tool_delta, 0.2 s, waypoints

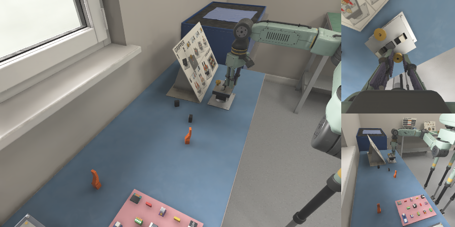R 285 514 809, 1 100 0, 87 0 49, 22. Base. Camera 627, -1 66 75, 100 2 0

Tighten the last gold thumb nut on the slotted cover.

R501499500500501560494 B500500500
